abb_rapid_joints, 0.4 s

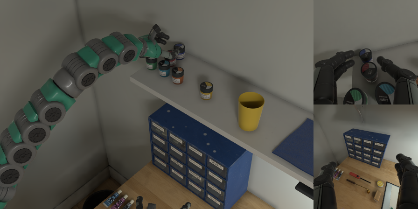R joints 36 -4 23 36 46 7 -20, 527 -231 1168, 82 43 -37, 48 -87 6, 126, tips 0 -75 146, 12 74 147, -12 74 147. L joints -17 14 3 4 -17 20 85, 905 104 1389, 90 2 -43, -11 -96 -26, 48, tips 0 33 146, 12 -32 146, -12 -32 146. Camera 69 -754 2204, 49 56 -67, 72 -69 -5
T_ROB_R: MoveAbsJ [35.9,-4.1,22.9,36.3,46.4,7.1,-20.4], vmax, fine, tool0;
T_ROB_R: g_MoveTo 126.1;
T_ROB_R: Set_thumb [0.0,-74.9,145.6];
T_ROB_R: Set_index [11.5,73.6,146.7];
T_ROB_R: Set_middle [-11.5,73.6,146.7];
T_ROB_L: MoveAbsJ [-16.8,14.2,2.7,3.7,-16.9,19.7,84.7], vmax, fine, tool0;
T_ROB_L: g_MoveTo 47.9;
T_ROB_L: Set_thumb [0.0,33.1,145.6];
T_ROB_L: Set_index [11.5,-31.8,146.3];
T_ROB_L: Set_middle [-11.5,-32.2,146.4];

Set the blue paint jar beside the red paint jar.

T_ROB_R: MoveAbsJ [36.0,-4.1,22.9,36.3,46.4,7.1,-20.5], vmax, fine, tool0;
T_ROB_L: MoveAbsJ [-16.4,8.8,1.6,9.6,-18.9,18.1,94.1], vmax, fine, tool0;
T_ROB_L: g_MoveTo 48.9;
T_ROB_L: Set_thumb [0.0,33.3,145.7];
T_ROB_L: Set_index [11.5,-32.1,146.3];
T_ROB_L: Set_middle [-11.5,-32.6,146.3];
